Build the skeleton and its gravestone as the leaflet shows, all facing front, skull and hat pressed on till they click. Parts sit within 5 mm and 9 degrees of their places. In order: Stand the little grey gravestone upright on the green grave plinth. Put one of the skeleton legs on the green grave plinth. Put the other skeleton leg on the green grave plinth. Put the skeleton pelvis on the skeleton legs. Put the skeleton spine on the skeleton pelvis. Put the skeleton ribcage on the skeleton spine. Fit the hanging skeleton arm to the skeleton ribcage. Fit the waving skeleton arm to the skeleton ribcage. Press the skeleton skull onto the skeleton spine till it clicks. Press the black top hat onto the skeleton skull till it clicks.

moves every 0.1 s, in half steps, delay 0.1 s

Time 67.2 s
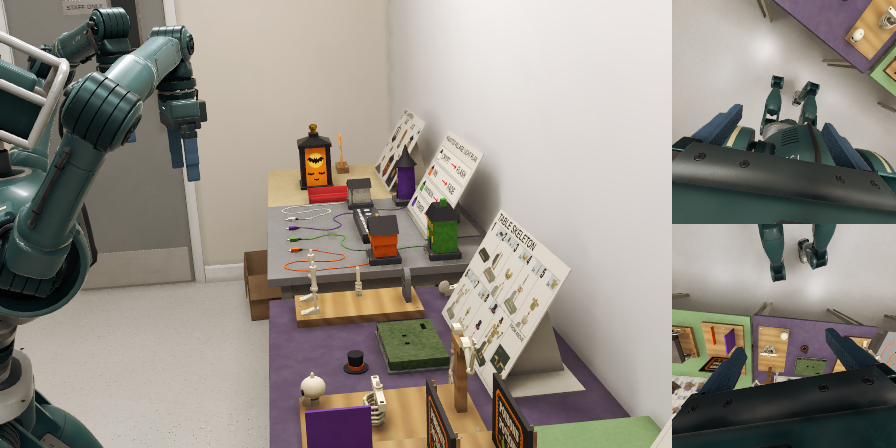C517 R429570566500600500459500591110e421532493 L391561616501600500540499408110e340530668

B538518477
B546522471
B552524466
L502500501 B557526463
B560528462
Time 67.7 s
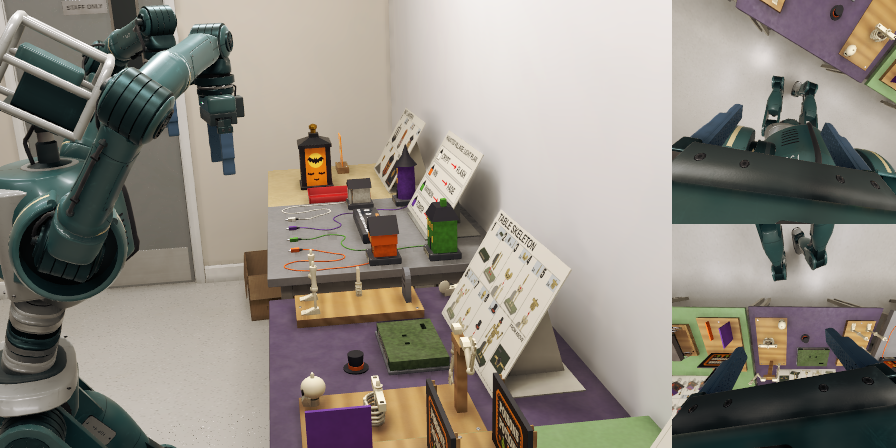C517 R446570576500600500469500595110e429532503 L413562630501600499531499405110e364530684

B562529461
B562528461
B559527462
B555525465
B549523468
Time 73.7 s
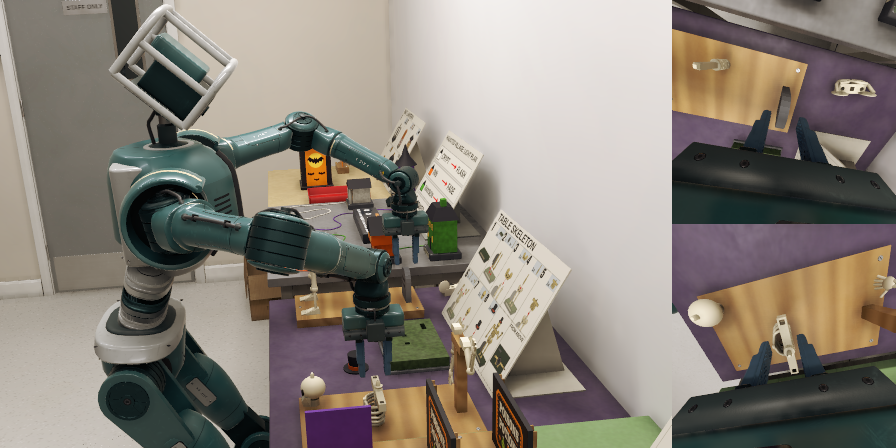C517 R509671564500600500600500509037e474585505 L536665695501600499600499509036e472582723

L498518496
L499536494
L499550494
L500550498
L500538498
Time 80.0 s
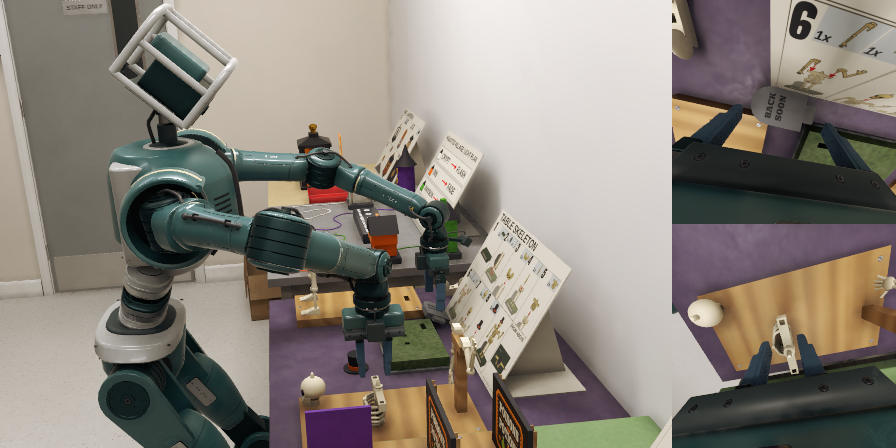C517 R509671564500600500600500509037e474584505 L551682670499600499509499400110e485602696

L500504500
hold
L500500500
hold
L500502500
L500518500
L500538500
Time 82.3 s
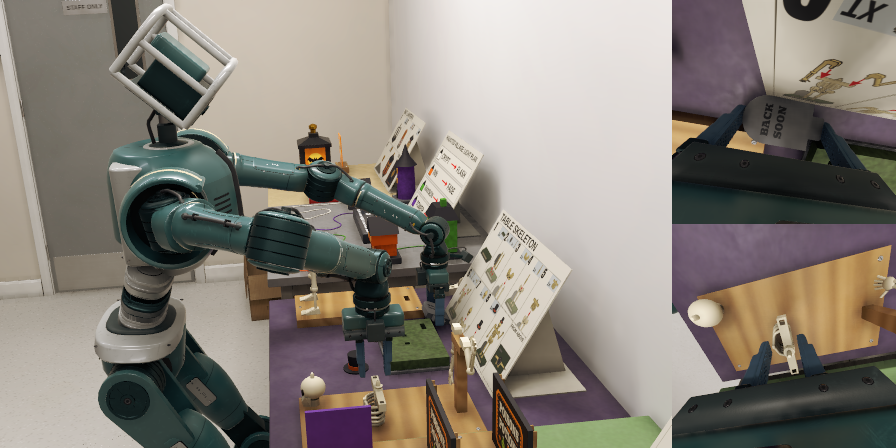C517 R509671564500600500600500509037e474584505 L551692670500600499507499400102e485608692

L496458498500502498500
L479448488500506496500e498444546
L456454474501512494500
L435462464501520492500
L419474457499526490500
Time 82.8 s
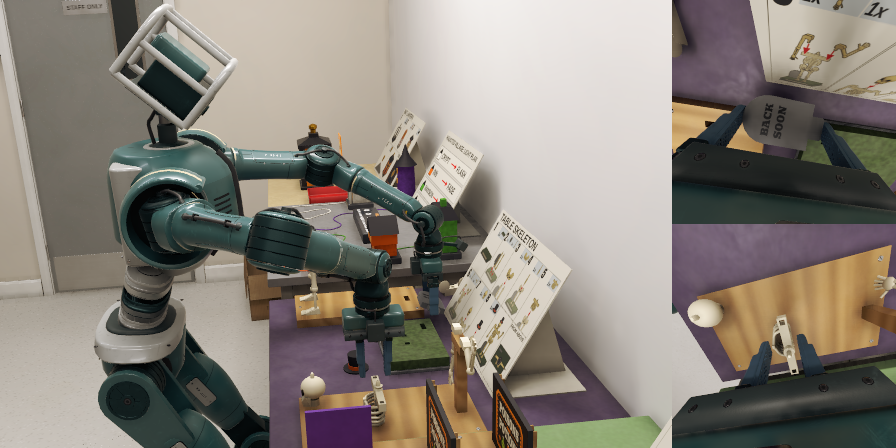C517 R509671564500600500600500509037e474584505 L547682668503600499502499400102e484598700

L414486454497530488500
L414492452497534486500
L416496455497534486500
L416500455495534488500
L416506455495532488500
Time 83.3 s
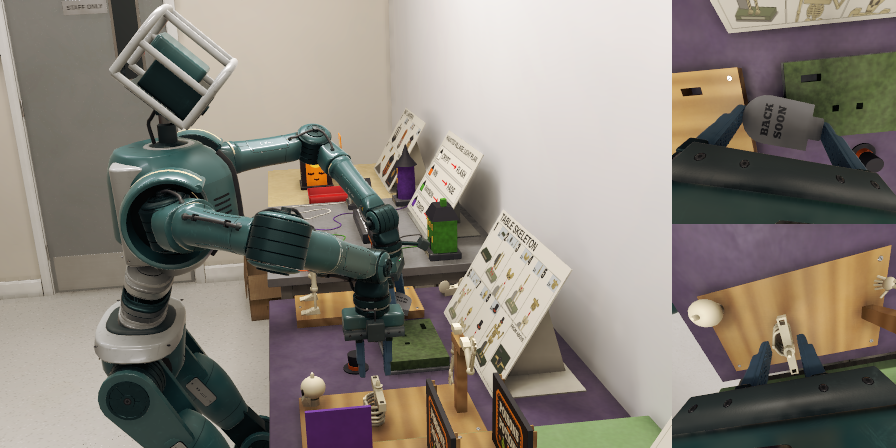C517 R509671564500600500600500509037e474584505 L525678656515599496475500403102e479588712

L416510453493532487500
L418520453493530489500
L426528455493528489500
L445538463495522492500e509526485
Re500502498 L464542473496514496500e509532485
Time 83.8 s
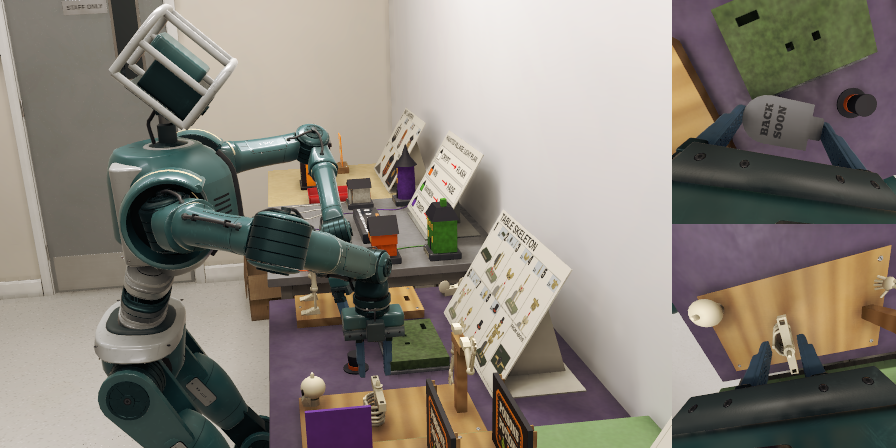C517 R509671564500600500600500509037e474584505 L504682644524596485449500414102e478590715

L483540485498508498500e505532488
L494532496498504498500
L498528500
L500520500
L500512500
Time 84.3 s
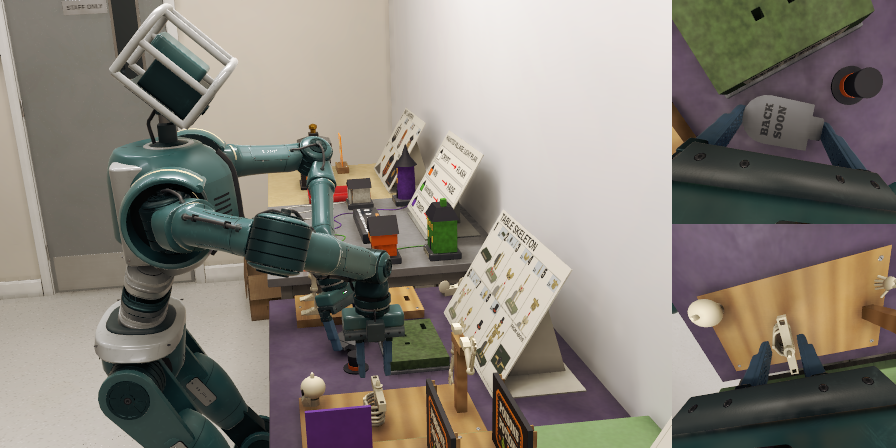C517 R509671564500600500600500509037e473585505 L499692640525595481443499418102e479597712

L500506500500502500510
hold
L500500500
hold
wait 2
R499484532498506500540 L492470505
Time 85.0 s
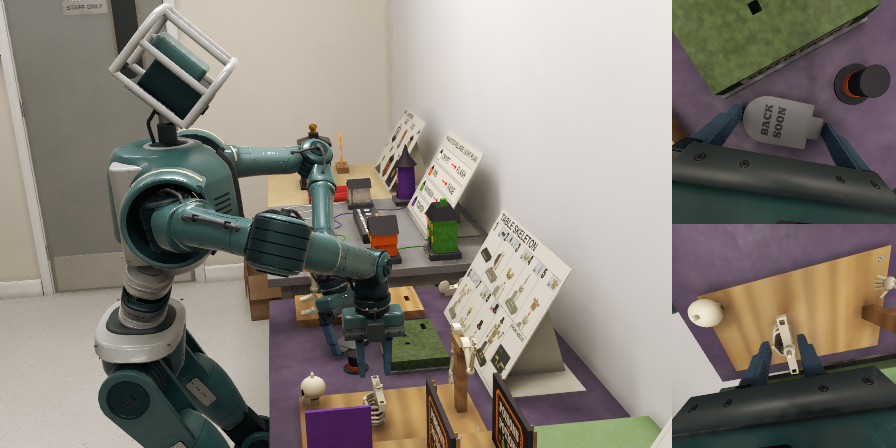C517 R509671564500600500600500509037e473585505 L499694640525595481442499419110e479598712

R496470566496512500540e540478544 L485440515
R494476590492518499540e560478571 L477422530502498502500
R492494598492520501538e565488586 L472420546504498504500
R491508600492522501500 L471418558505500506500e455438558
R491514600490526501500 L470418566507500509500e440454571
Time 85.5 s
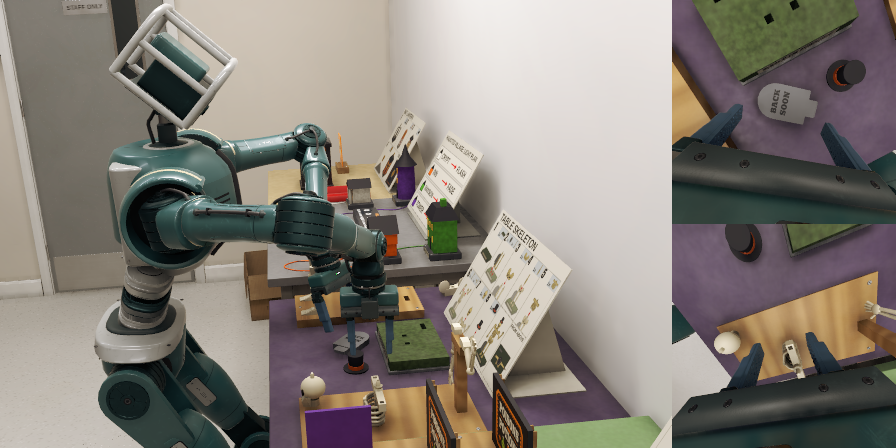C517 R508667581500600495600500497064e485582518 L494679646524595482443500418110e475587719

R491518600490528501500 L470416568507500511500e432452568
R491522600492528501500 L468414566509500513500
R490524597490528501500 L471410562509500513500
R489524599490528501500 L471410560509500513500
R491522600492528503500 L471410562509500513500
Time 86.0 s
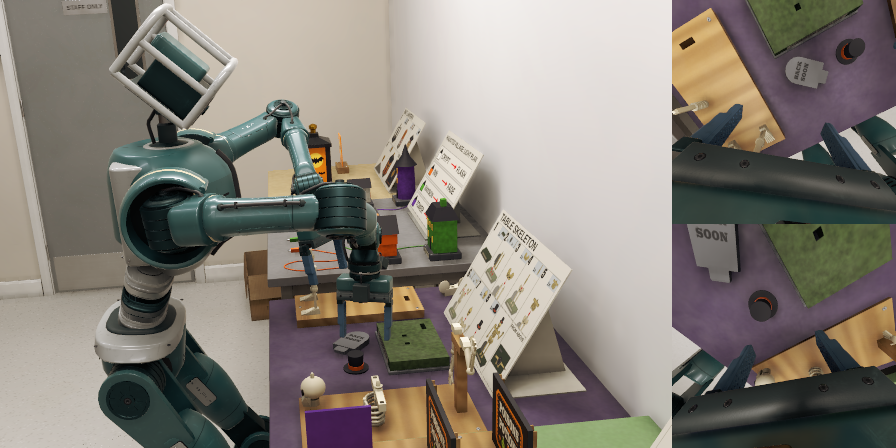C517 R505672607496599486596500473084e497586547 L486656663516598489442500418110e458574735

R492524598492526503500 L469410562509500513500
R490526597492524503500 L468410564509500513500
R488530597494522503500 L468416566509500511500e425492530
R490536590494520503500 L468432574507500511500e423508530
R490540575496516502500 L467452577507500511500
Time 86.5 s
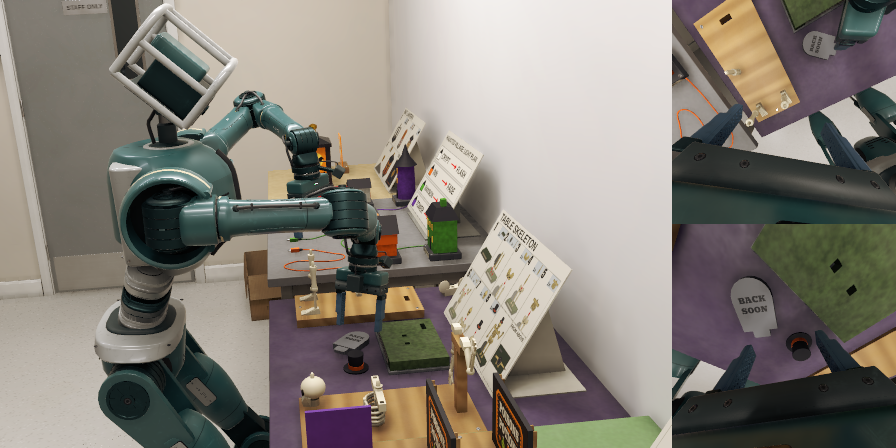C517 R502679633488597480587500451084e497596576 L478633679506600496442500418110e437569746

R492542547498510500500 L474480568
R494538522500506500500 L484502547504500504500
R497526506 L494508524
L499504508
R500502498
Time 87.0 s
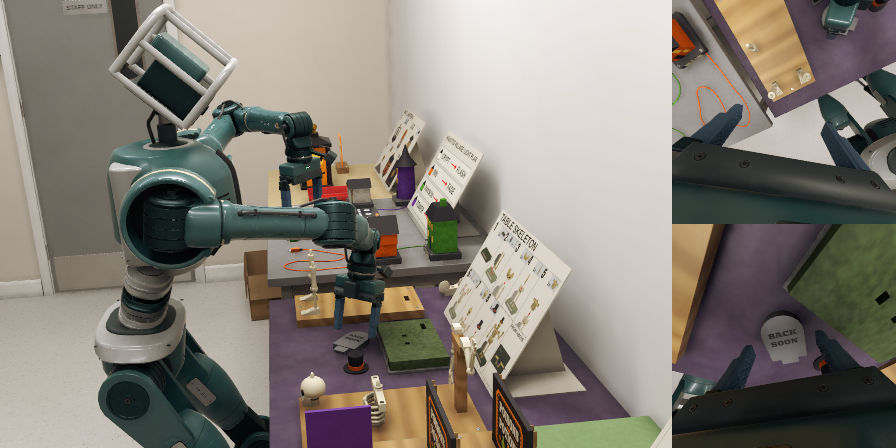C517 R500688644485597479582501443084e492605589 L472628694501600499442500419110e423576751

hold
hold
hold
R498514496
R495526494
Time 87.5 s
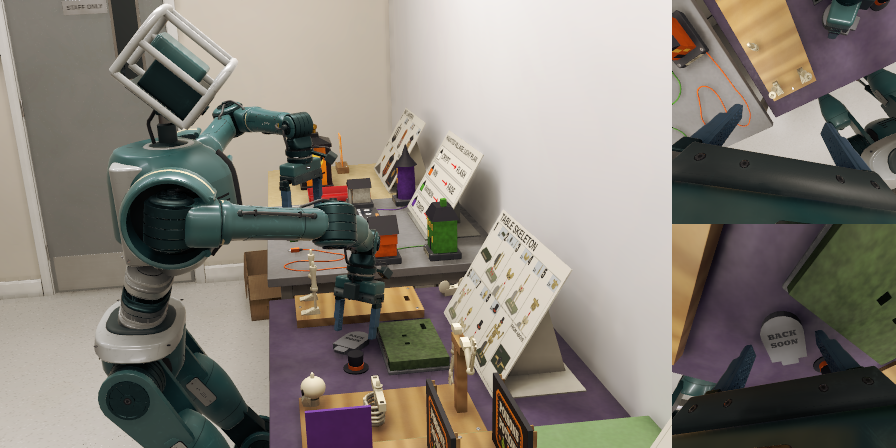C517 R500689644485597479582500443084e493605589 L472628694501600500442500418110e423576751

R495526494
R498516496
R498508498
hold
hold
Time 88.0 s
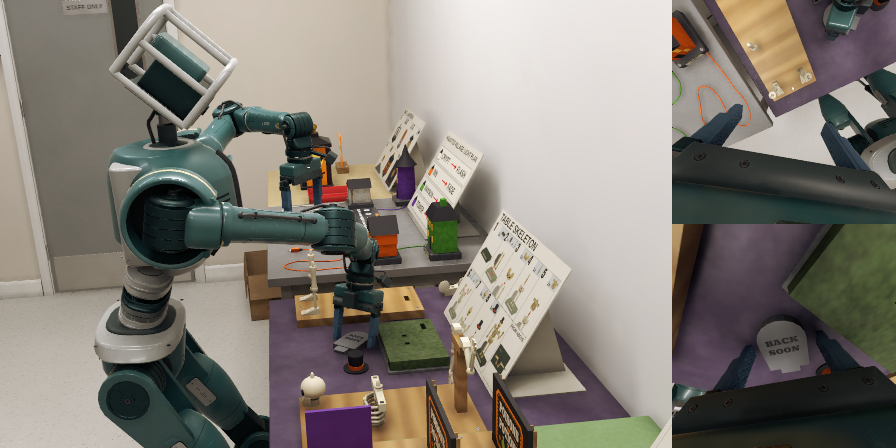C517 R499693643485597479582500443084e492607588 L472628694501600500442500418110e423576751

R500500500498500500460
R500500500498500500460
R500500500500500500460
R500500500500500500460
R500500500500500500460
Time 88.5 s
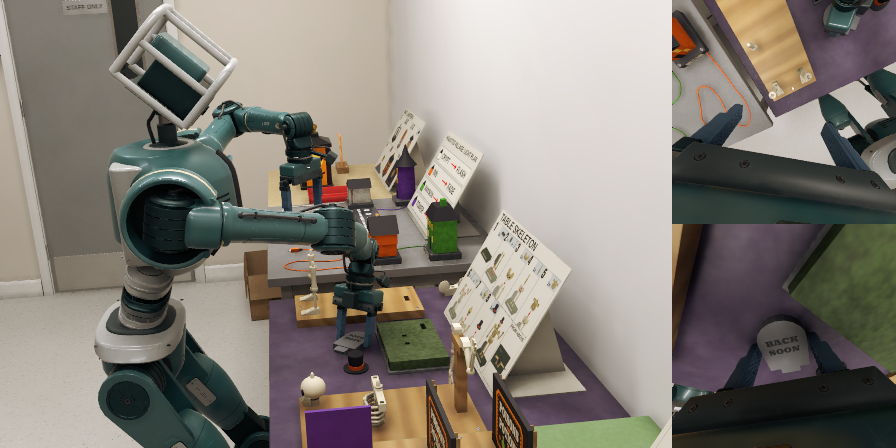C517 R499693643485597479582500443061e492608589 L472628694501600500442500418110e423576751

R500500500500500500490
R500500500500500500490
R500500500500500500490
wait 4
R500484502510498503500
R500470504519496508500
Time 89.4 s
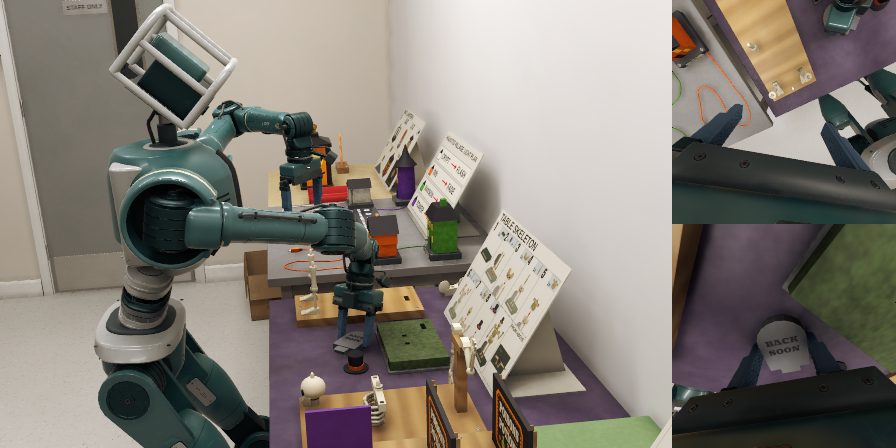C517 R499693643485597479582500443059e492608589 L472628694501600500442500418110e423576751

R501466506529494511500
R501472508535492511500
R503474508537494509500
R505478508537494509500
R505480508537494509500
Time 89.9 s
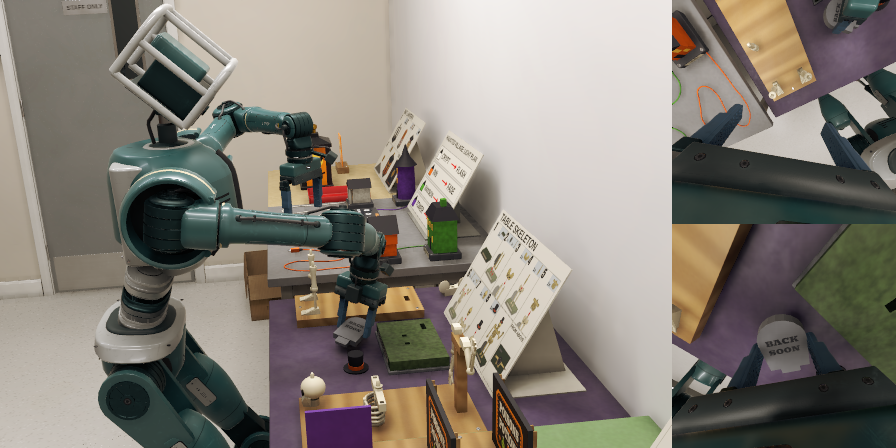C517 R499686644478598503584521450059e496605574 L472628694501600500442500418110e423576751

R507480509540496507500
R507480509540498505500
R509480507540500503500
R511482507538500501500
R511482507538502501500
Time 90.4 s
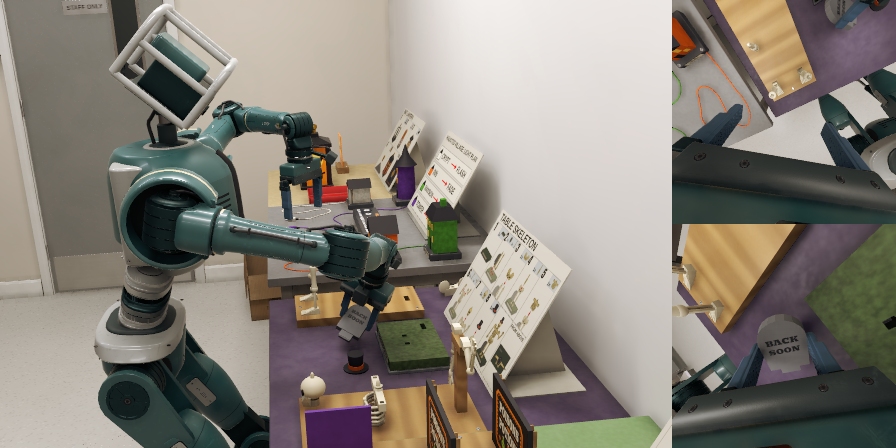C517 R501681647472589536584541464059e496610558 L472628694501600500442500418110e423576751

R511482509538504499500
R513482507538506497500
R515482507539508495500
R517482508539510495500
R517484508537512493500
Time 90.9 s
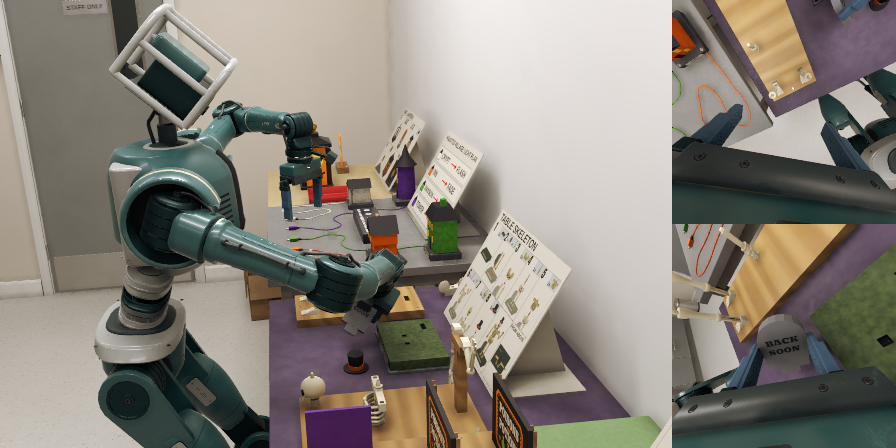C517 R505676649475572565584550477059e491619545 L472628694501600500442500418110e423576751

R518484506535516491500
R520484506533518489500
R520484506533520489500
R522484506531522489500
R522484504527524488500
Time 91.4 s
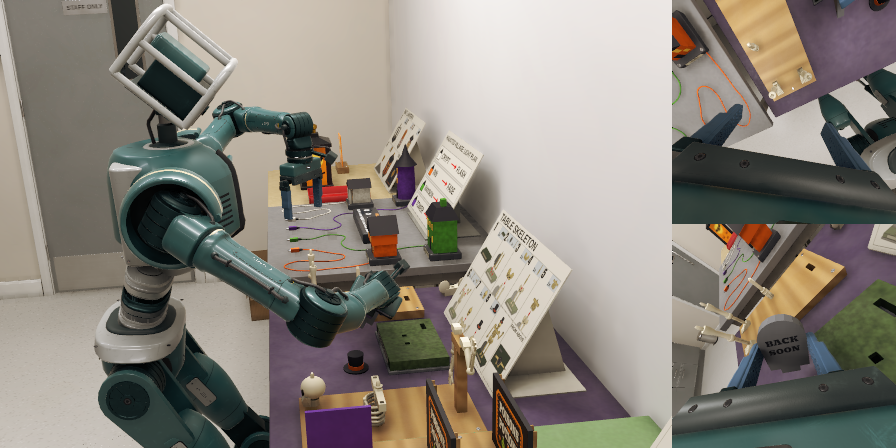C517 R510671651492548587585549481059e483630536 L472628694501600500442500418110e423576751

R522484504525526486500
R524484504523528486500
R524486502519530486500
R526486502517532485500
R524484502515532485500e534456503
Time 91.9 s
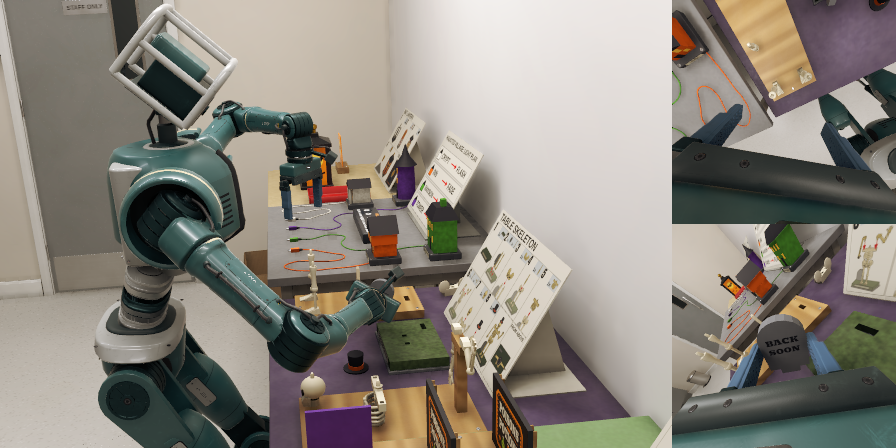C517 R516667651519528594585544470059e476637532 L472628694501600500442500418110e423576751

R524486500511532485500e541450512
R526488498507536487500
R526490498503538488500
R528490496501538488500
R528492496499538490500
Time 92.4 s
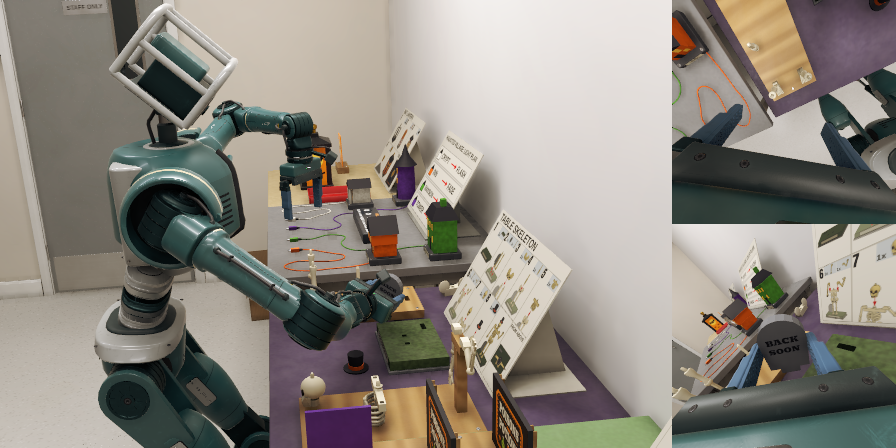C517 R523664651550515585577537448059e483629535 L472628694501600500442500418110e423576751

R526494496495538492500
R526494496493538493500
R524494496491538493500
R527496494488538495500e508508547
R527498494484536497500
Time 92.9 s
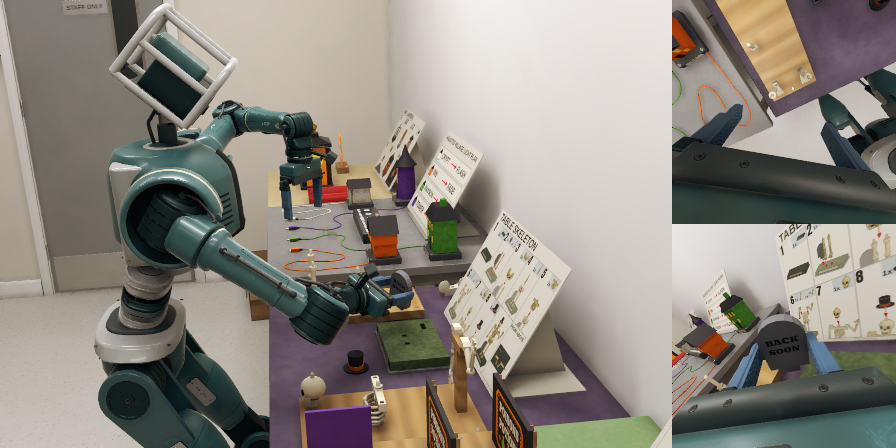C517 R530663650577514562557528423059e485632545 L472628694501600500442500418110e423576751

R526498496482536498500
R526500496482534500500
R527504494482534500500
R527512492480534502500
R523516494478532504500
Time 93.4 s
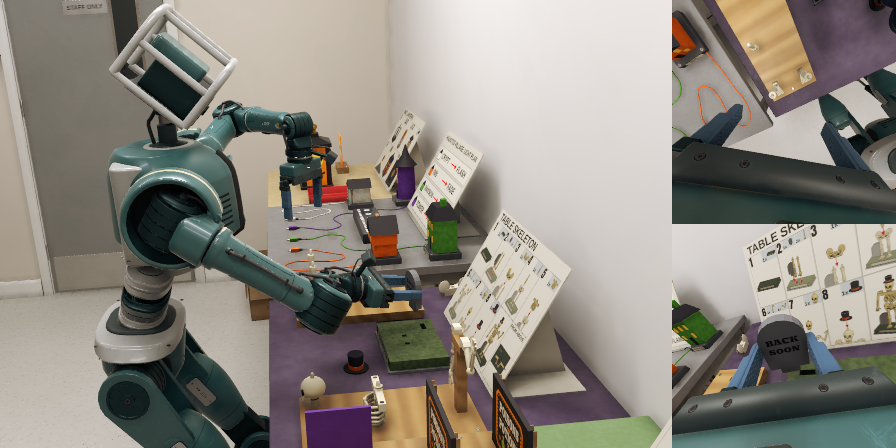C517 R537663649593520532530514406059e486633558 L472628694501600500442500418110e423576751

R516522495482524504500
R508524497488518503500
R504520496494510501500
R500510500
hold
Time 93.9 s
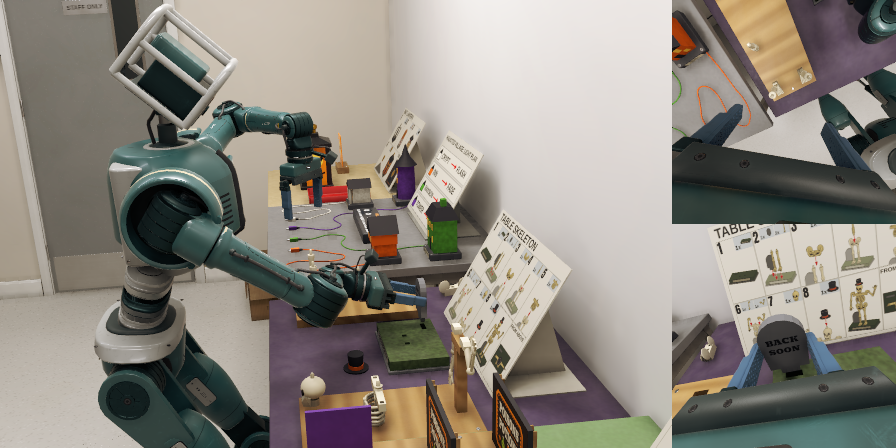C517 R541668648596526509509501400059e484636570 L472628694501600500442500418110e423576751

hold
R500500500
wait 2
R500506500
R500514500
R498518500
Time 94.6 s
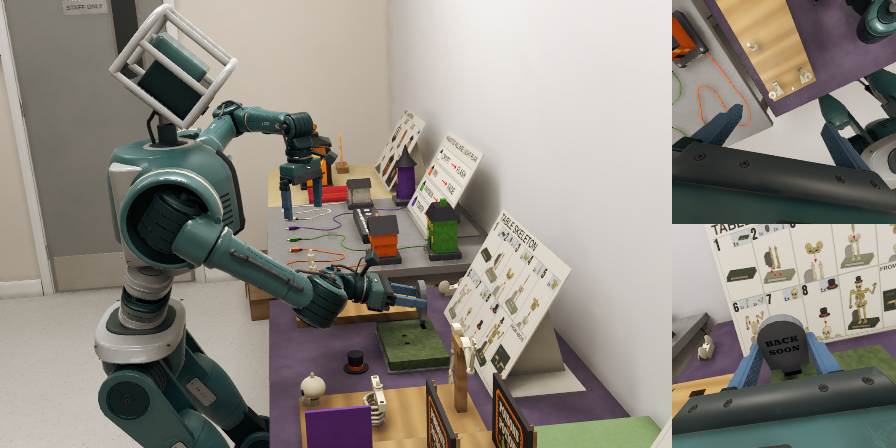C517 R541670648596526509510501400059e484636570 L472628694501600500442500418110e423576751

R498518500
R500514500
R500512500
hold
hold
